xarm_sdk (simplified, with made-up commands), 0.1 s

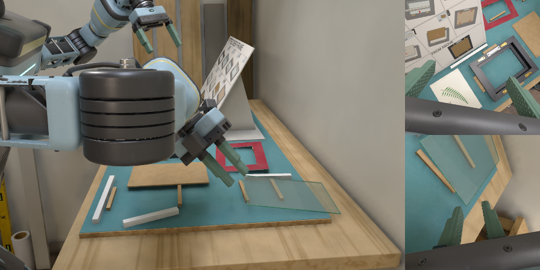R 537 -218 82, 58 -41 -71, 58 -41 71, 30. L 490 307 274, 36 -43 -83, -82 -57 -6, 110. Base. Camera 333 -789 384, 23 91 -34, 97 -25 -2
right.set_servo_cartesian([537.2, -217.7, 81.9, 135.0, 0.1, 54.6])
right.set_gripper_position(229)
left.set_servo_cartesian([489.9, 307.2, 273.7, -175.6, -33.9, -57.7])
left.set_gripper_position(850)
base.move(0.0, 0.0, 0.0)

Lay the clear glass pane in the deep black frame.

right.set_servo_cartesian([547.0, -223.2, 60.9, 134.9, 0.0, 54.1])
left.set_servo_cartesian([490.1, 307.2, 273.5, -175.6, -33.9, -57.7])
